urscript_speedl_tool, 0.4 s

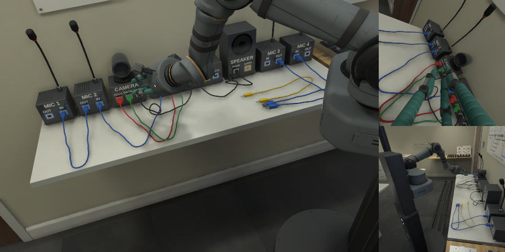R -218 471 810, -68 46 58, -35 -89 30, 28. Base. Camera 1389, -7 63 78, 99 11 0

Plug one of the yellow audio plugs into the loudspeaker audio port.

speedl(in_tool([0.002, 0.002, -0.021, -0.01, 0.07, -0.03]), a=5)
rq_move(199)
set_base([0.000, 0.000, 0.000])
